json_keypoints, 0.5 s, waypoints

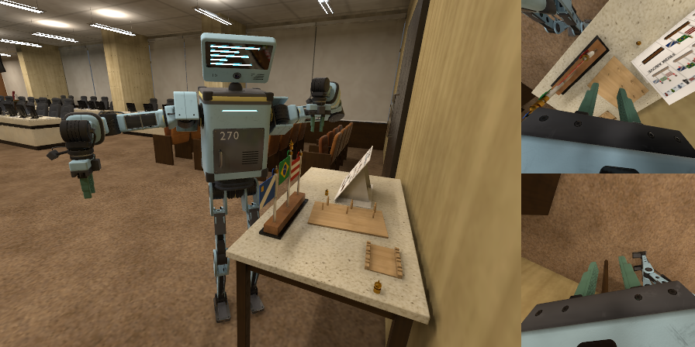R 356 -599 239, 0 0 -100, -100 -4 0, 38. L 206 366 408, 1 0 -100, 16 99 0, 34. Base. Camera 1283 -308 568, -90 32 -31, 33 94 2
{"right": {"points": [355.9, -599.2, 358.6, 385.3, -598.2, 238.7, 327.3, -600.3, 238.5]}, "left": {"points": [205.1, 366.1, 527.8, 210.6, 393.1, 407.9, 201.9, 339.6, 407.6]}, "base": [0.0, 0.0, 0.000]}

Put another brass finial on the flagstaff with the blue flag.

{"right": {"points": [356.2, -599.0, 358.6, 385.6, -598.0, 238.7, 327.6, -600.2, 238.5]}, "left": {"points": [164.5, 448.2, 522.6, 158.7, 475.0, 402.7, 172.4, 422.5, 402.6]}, "base": [0.0, 0.1, 0.000]}
